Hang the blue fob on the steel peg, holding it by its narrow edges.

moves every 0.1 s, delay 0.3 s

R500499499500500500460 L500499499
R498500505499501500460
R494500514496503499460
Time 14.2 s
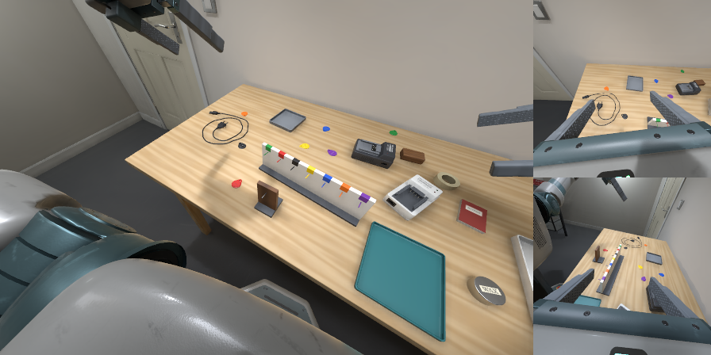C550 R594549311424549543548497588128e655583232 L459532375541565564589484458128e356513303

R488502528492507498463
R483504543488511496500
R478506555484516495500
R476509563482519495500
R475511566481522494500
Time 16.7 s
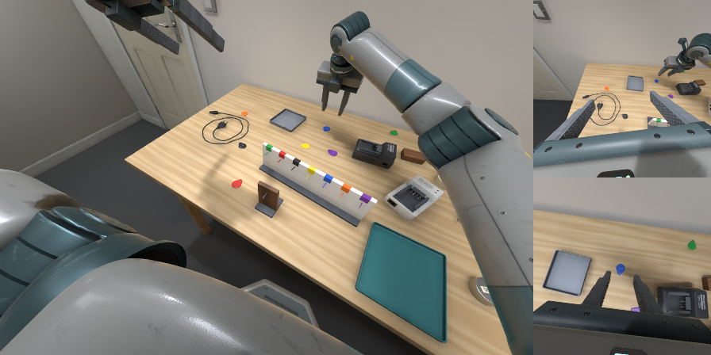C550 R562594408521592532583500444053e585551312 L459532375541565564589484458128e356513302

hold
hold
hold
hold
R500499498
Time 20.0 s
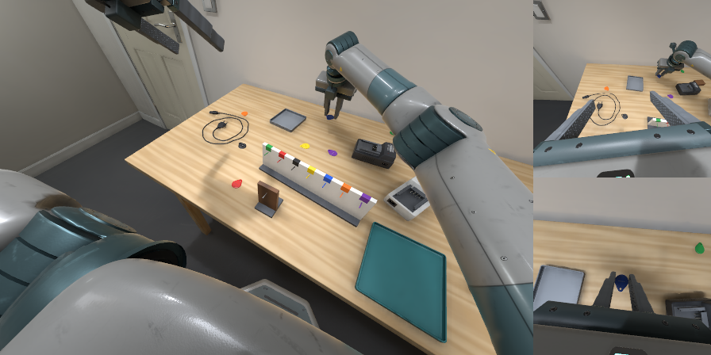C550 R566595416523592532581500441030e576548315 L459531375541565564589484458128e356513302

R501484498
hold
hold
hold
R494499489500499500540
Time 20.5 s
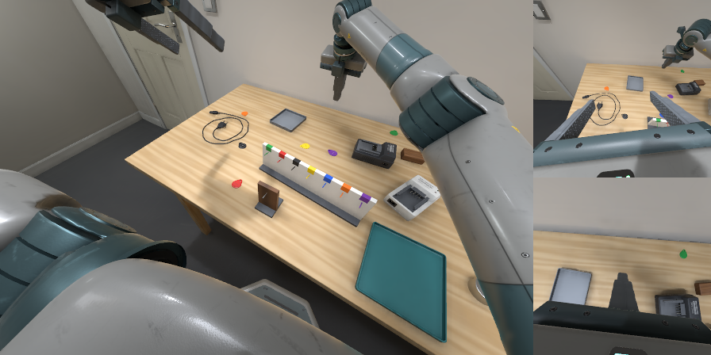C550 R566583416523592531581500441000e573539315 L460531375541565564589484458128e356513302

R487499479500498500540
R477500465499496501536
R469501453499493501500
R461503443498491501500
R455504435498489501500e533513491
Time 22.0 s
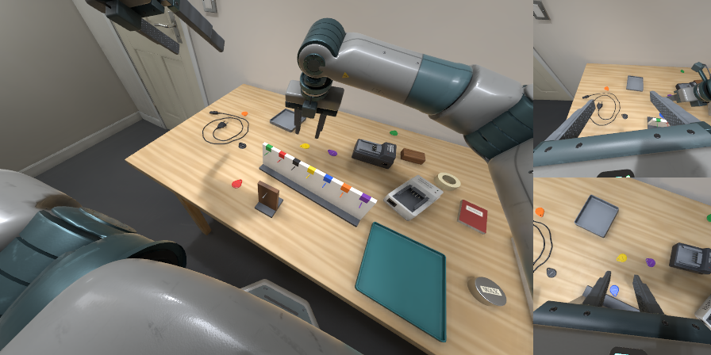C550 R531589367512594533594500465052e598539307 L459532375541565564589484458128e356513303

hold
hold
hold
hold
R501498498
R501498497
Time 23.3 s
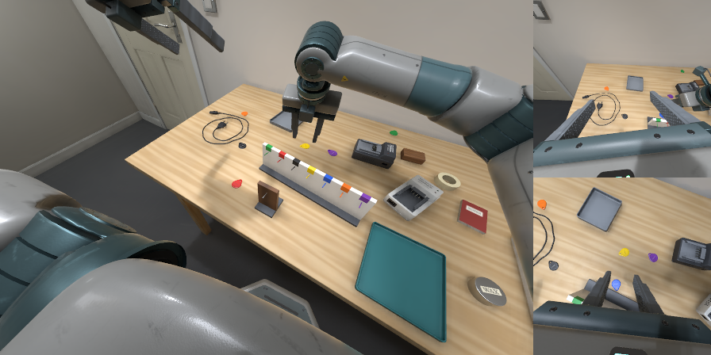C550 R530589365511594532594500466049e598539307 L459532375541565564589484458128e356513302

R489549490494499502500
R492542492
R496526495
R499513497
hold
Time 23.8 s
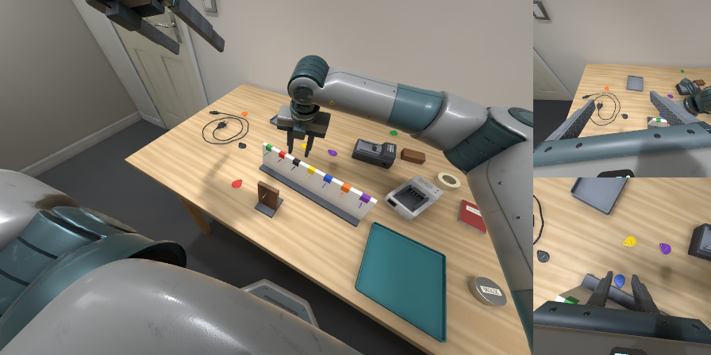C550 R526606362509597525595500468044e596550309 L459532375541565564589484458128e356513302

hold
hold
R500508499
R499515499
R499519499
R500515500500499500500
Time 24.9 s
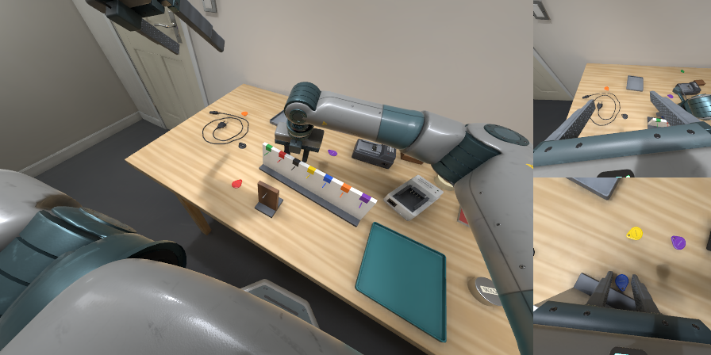C550 R525615362508597525595500468044e596556309 L459532375541565564589484458128e356513303

R500502499500500500482
R500502498
hold
hold
hold
R500502499500500500493
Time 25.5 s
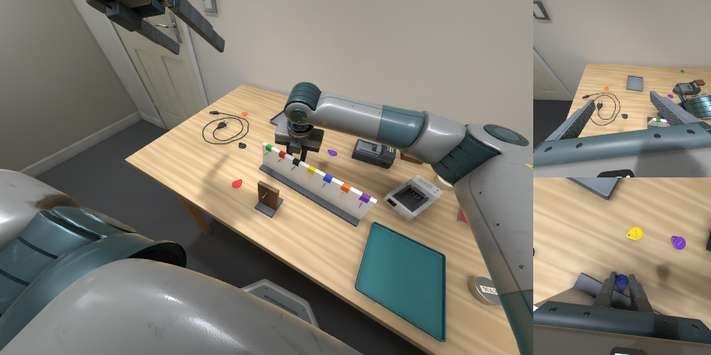C550 R525615362509597525595500468031e596556309 L460532375541565564589484458128e356513303

R500502499499500501504
hold
hold
R500502498500500500500
hold
R500501499
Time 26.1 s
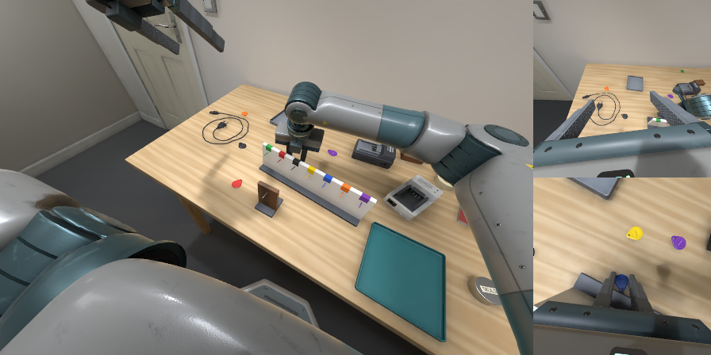C550 R525615362508597524595500468031e596556309 L459532375541565564589484458128e356513303

R501495499
R501488500
R502478501
R502468501
R502456501
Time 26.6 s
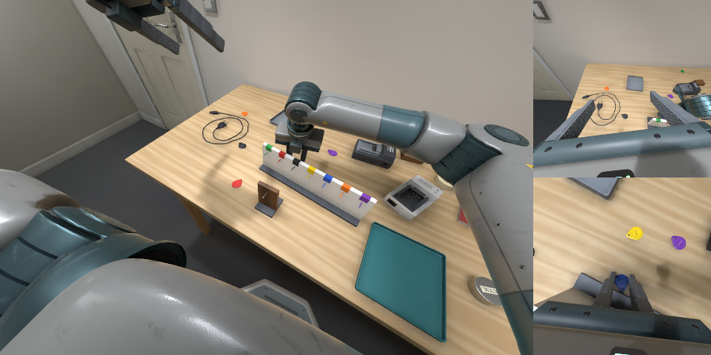C550 R525615361508597524595500468031e596556308 L459532375541565564589484458128e356513302

R502446500
R500439498
R499438496e496447497
R498446496e496451496
R499458496e496460496
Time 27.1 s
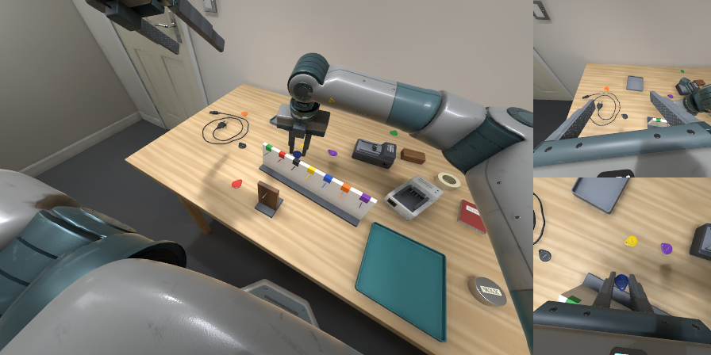C550 R526598362508597524595500468031e596545309 L459532375541565564589484458128e356513302

R499474497
R500486498
hold
hold
hold
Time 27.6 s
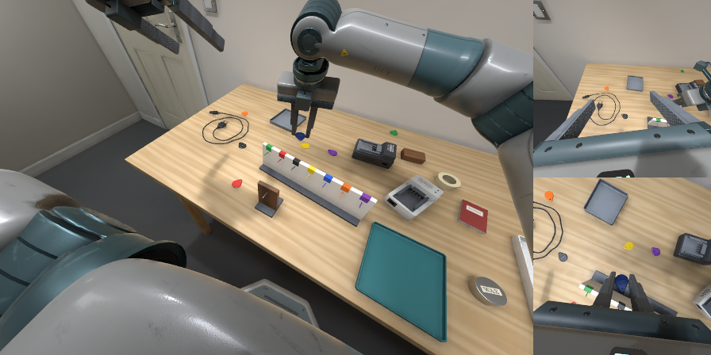C550 R525582361508597524595500468031e595531307 L460531375541565564589484458128e356513303

hold
B497500503
B487502510
B472503520
B457505531
B446505540
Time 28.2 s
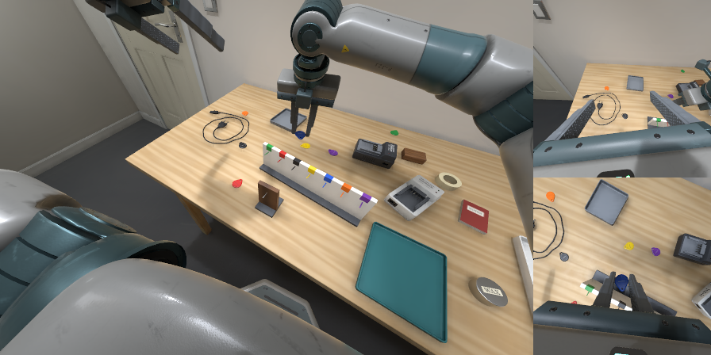C551 R525582361508597524595500468031e594530306 L459532375541565564589484458128e355513301

B439506545
B436505547
B438505546
B444505542
B453504536
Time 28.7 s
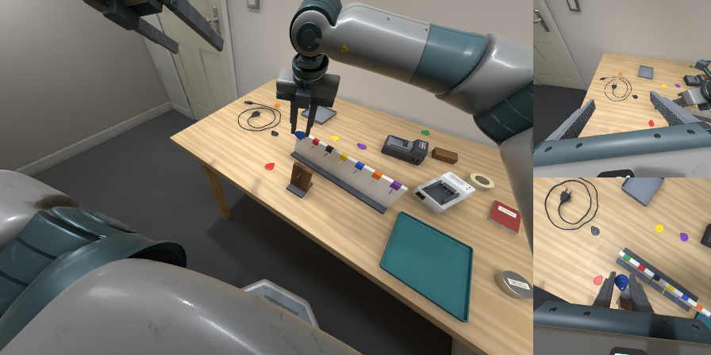C550 R525581361508597524595500468031e595530307 L459531375542565564589484458128e357513302

B465503527
B479502516
hold
R502501501500500501500
hold
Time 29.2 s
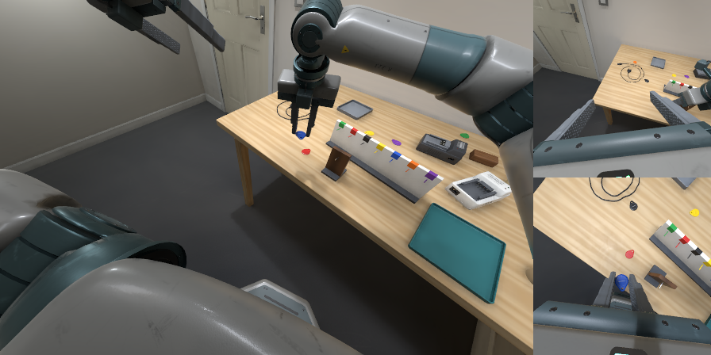C550 R526581362509597524595500468031e596531309 L460531375542565564589484458128e358512304

hold
hold
hold
hold
hold
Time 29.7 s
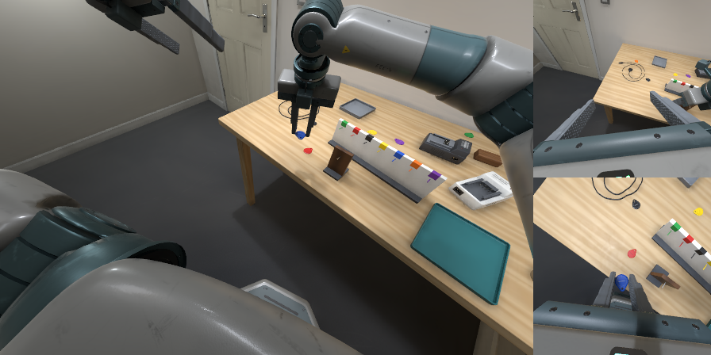C550 R525581361508597524595500468031e595531307 L459531375541565564589484458128e356513302

hold
hold
hold
R502499496501496498500
R504499494502490495500
R507498491503482490500
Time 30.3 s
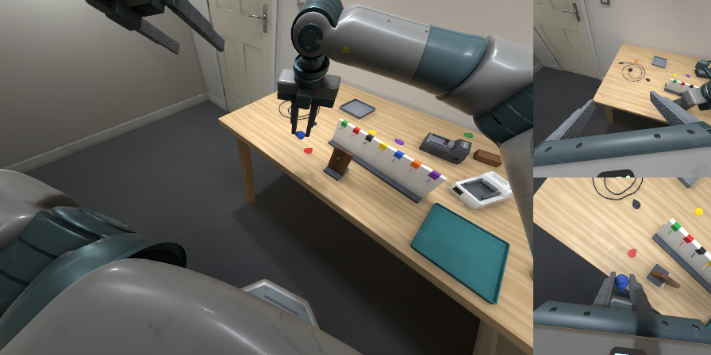C550 R525581361508597524595500468031e595531307 L459531375541565564589484458128e356513302

R508497488503475486500
R509497485503470482500
R510497484502467479500e500476494
R510498484501466477500e497467492
R511497484500466476500e496467492
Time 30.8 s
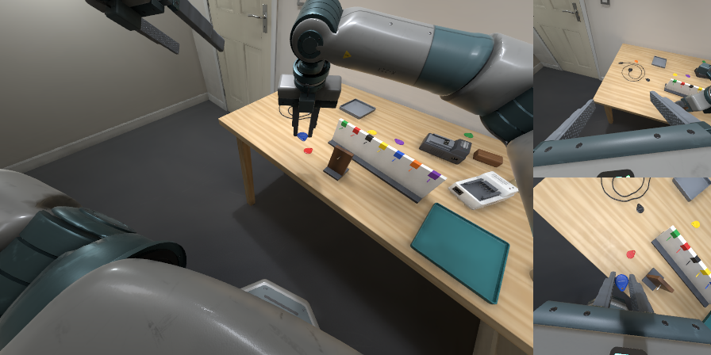C550 R527581359513595529599490488031e596528306 L459531375541565564589484458128e356513302

R510498484499467476500e494473494
R510498484498467475500
R510498485497468474500
R510498485496469473500
R509498485496470473500e485472494
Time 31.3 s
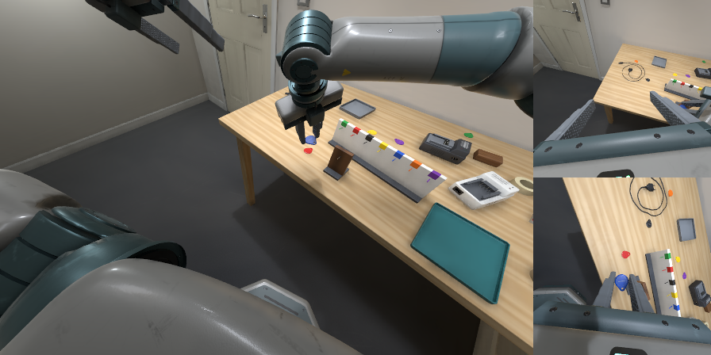C550 R531581353526588540586460532031e595516303 L459531375541565564589484458128e356513303

R509499484495470472500e481466492
R510498485494471471500e479466492
R510499485492472470500e478474495
R510500486491474470500e477481498
R510501486491474469500e476484499
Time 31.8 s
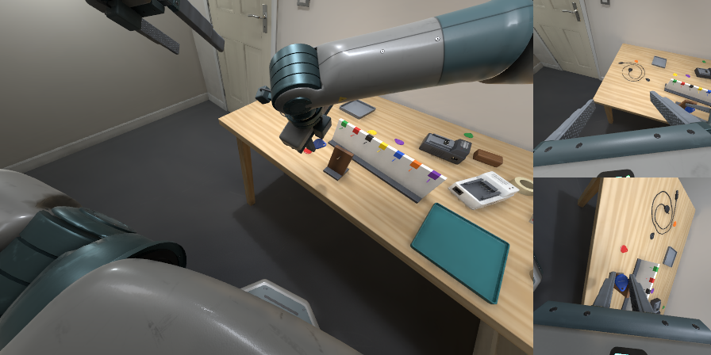C550 R535580347538578550543437564031e589505301 L459531375541565564589484458128e356513303

R509502487490475468500e472483499
R509503487490476468500e462473494
R510504487489478467500e457474494
R510506488488479467500e458480496
R511508490487481468500
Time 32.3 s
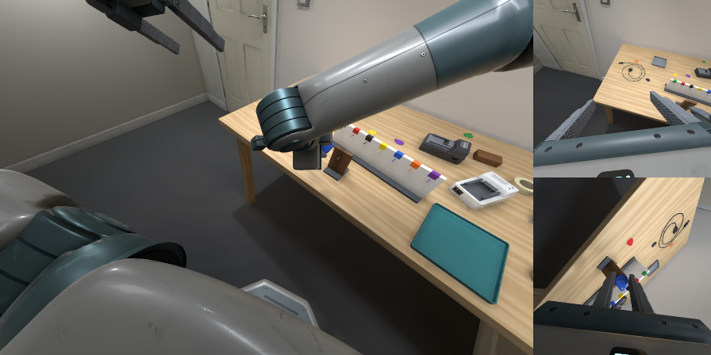C550 R538581342549565558488439578031e579497300 L460532375541565564589484458128e356513303

R511511492488483470500
R510514495491488477500
R508517497494492484500
R505514499
hold
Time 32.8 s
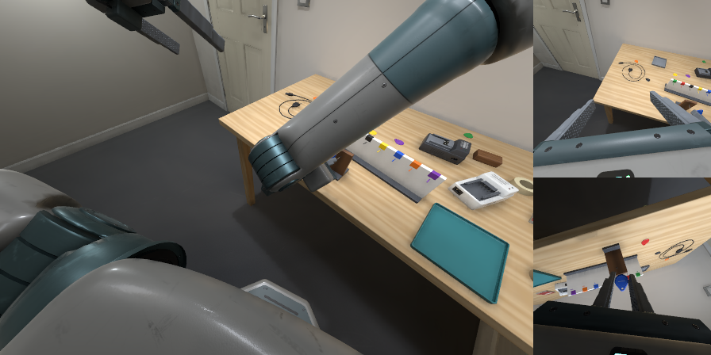C550 R543584339558551564444468576031e564492299 L460531375541565564589484458128e357512303

hold
hold
hold
hold
R504510502
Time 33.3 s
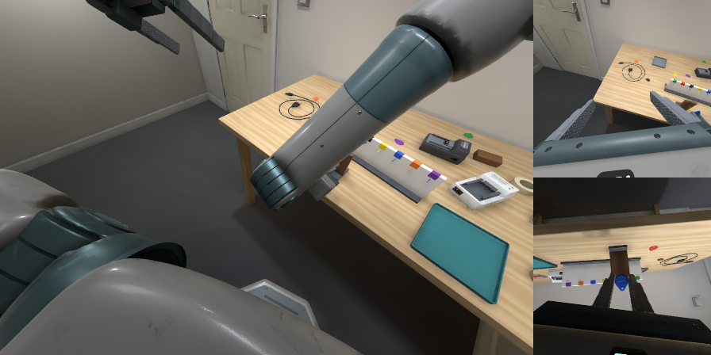C550 R544589339560547565438477575031e561495301 L460531375541565564589484458128e357512303

R508520505
R512531510
R515534512500499500500
R515527513
R514516511
R509506507
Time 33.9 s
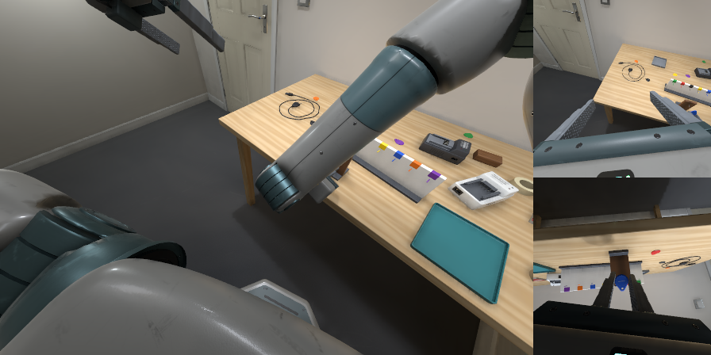C550 R547595341560547565438477575031e562499303 L460531375541565564589484458128e357512303

R505501503
R502500500
hold
hold
hold
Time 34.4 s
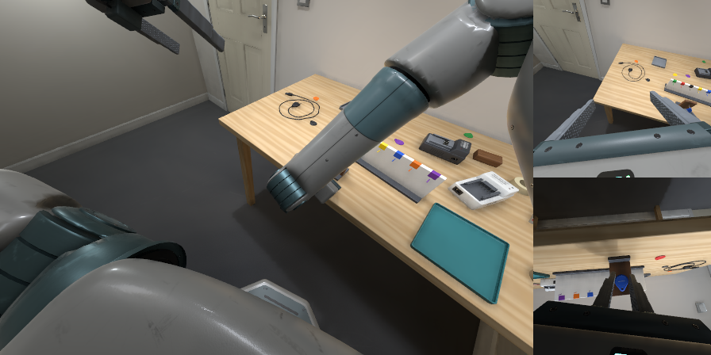C550 R551601345559547565437477574031e565504306 L460531375541565564589484458128e356513303

R501499500
R502499500
R503499501
R504500502
R504500503
R505500503
R505500503
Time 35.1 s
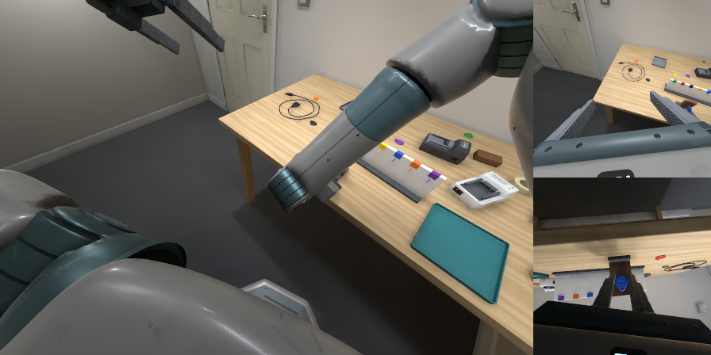C550 R551601345559547565437477574031e565504306 L460531375541565564589484458128e357513303

R506500504
R506501504
R506501504e510507502
hold
R503500501
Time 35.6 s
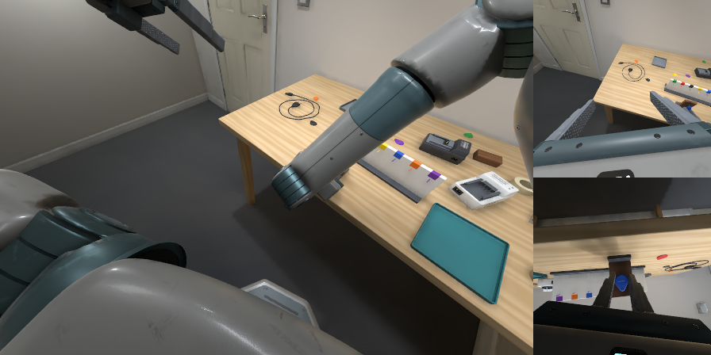C550 R553602347559547565437477574031e567504306 L460531375541565564589484458128e356513303

hold
hold
hold
R500499499500500500521
hold
hold
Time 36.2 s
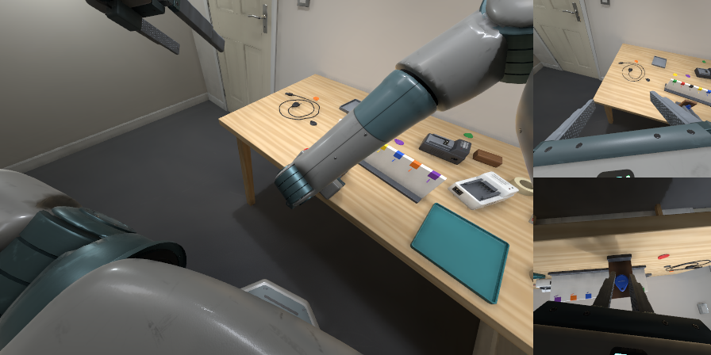C550 R554602348559547565437477574031e569506306 L460532375541565564589484458128e356513303

hold
R499499498
R494497493
R488493486
R478486478
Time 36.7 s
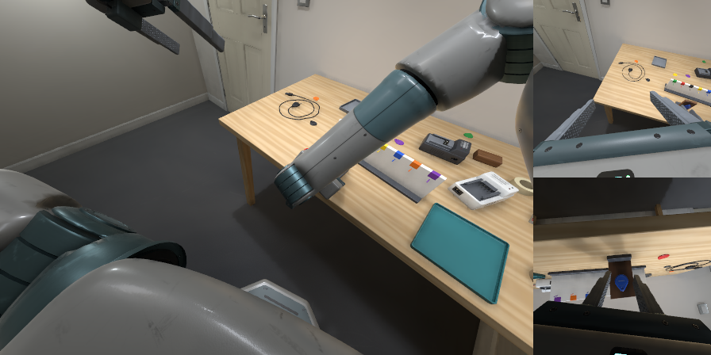C550 R554602348559547565437477574052e569506306 L460532375541565564589484458128e356513303

R472478472
R469470470
R471466471
R477469476
R483475482
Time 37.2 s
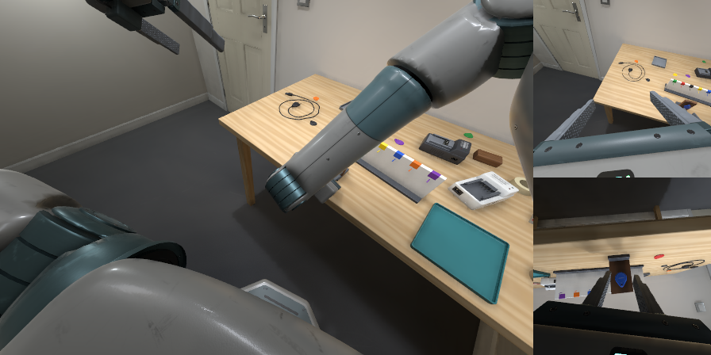C550 R547598342559547565437477574052e563502305 L460532375541565564589484458128e356513303

R490484489
hold
hold
hold
hold
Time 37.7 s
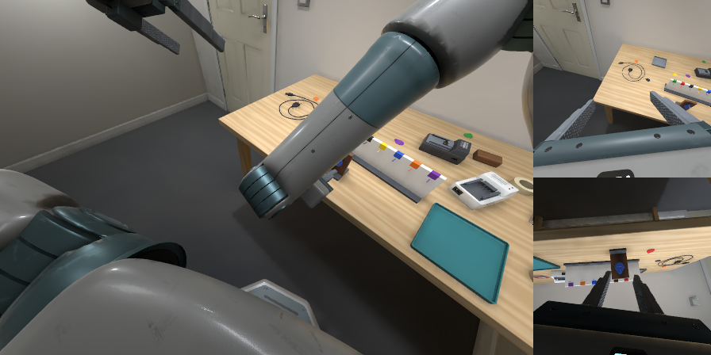C550 R539587334559547565437477574052e559496302 L460532375541565564589484458128e357512303

hold
hold
hold
hold
hold
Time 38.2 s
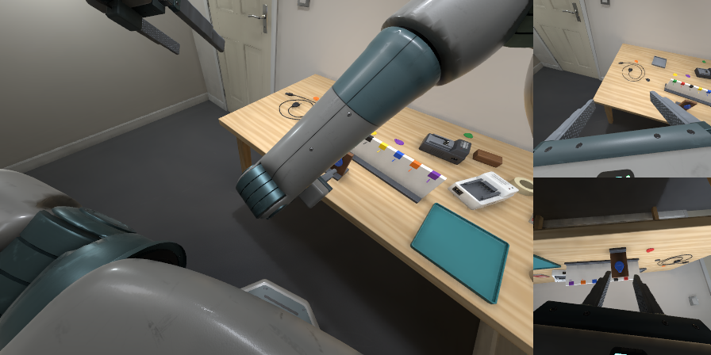C550 R539587334559547565437477574052e558496302 L460532375541565564589484458128e357513303

hold
hold
hold
hold
hold
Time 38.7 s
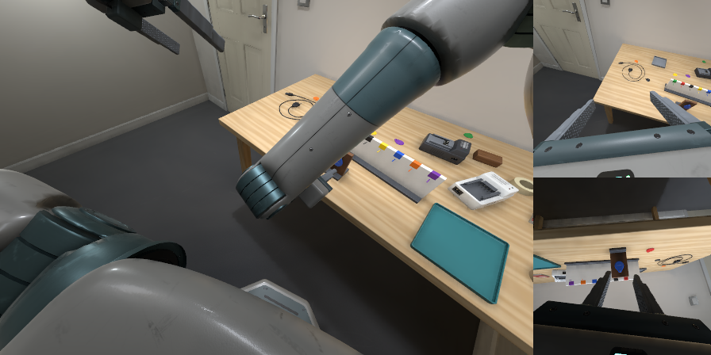C550 R539587334559547565437477574052e558496302 L460532375541565564589484458128e357513303

done
